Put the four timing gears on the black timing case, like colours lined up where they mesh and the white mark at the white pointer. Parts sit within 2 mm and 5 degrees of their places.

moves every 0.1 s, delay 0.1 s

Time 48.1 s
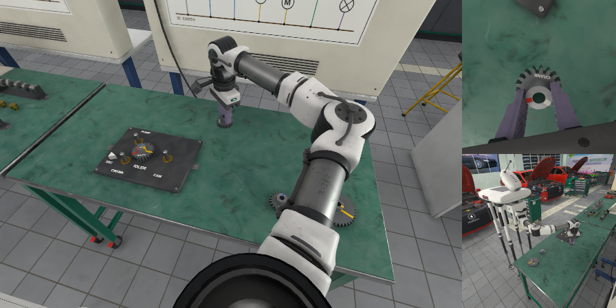C550 R487626391500600500438500578029e547571325 E513550

R439499479500464500500
R439499479500464501500
R439499480500465500500
R439500480500466500500
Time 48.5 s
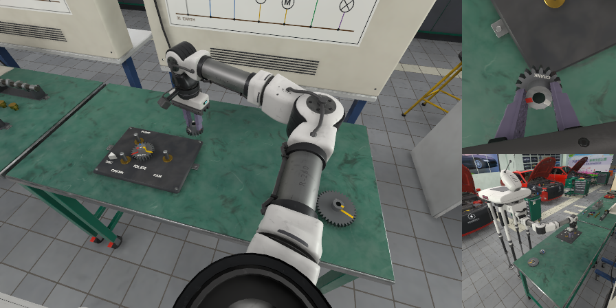C550 R462626382500600500407500536029e534571331 E513550

R440500479500467500500
R440499479500468501500
R439499479500470501500
R440500480500472500500
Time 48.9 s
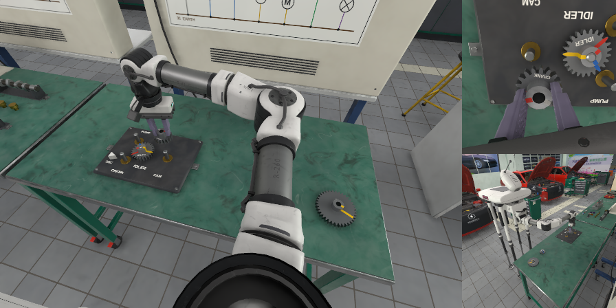C550 R436626373500600500401500489029e516571335 E513550

R443504481500475500500
R449506483500479500500
R461507487500485500500
R473505491500491500500
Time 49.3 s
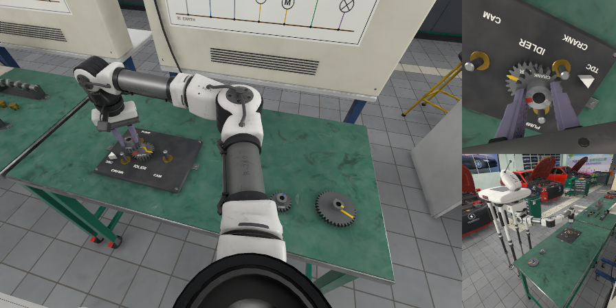C550 R414629365500600500410500457029e498572336 E513550

R487503496500496501500
R496500498
hold
hold
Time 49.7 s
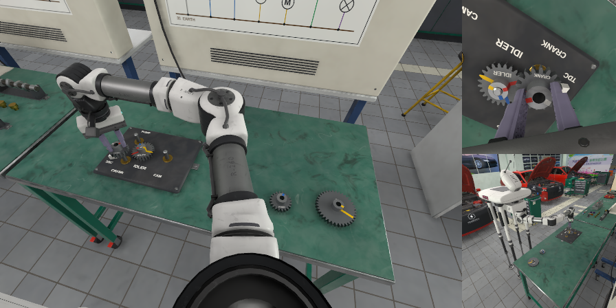C550 R409630364500600500413500452029e495573336 E513550

R500499500
R500501501
R500503502
R500505501
R500505500
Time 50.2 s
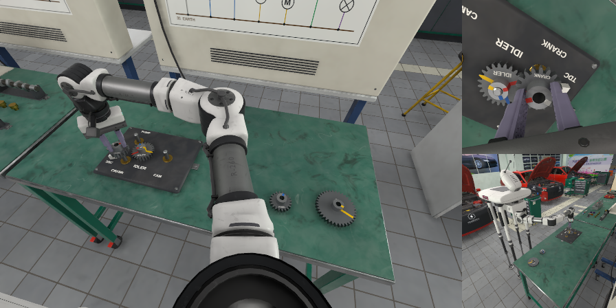C550 R409631364500600500412500452029e495574336 E513550

R501505500
R501505500
R500505500
R500505500
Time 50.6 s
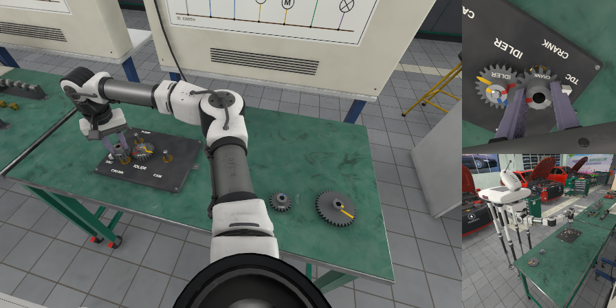C550 R409634364500600500412500452029e495575336 E513550

R500505500
R500505500
R500505500
R500505500
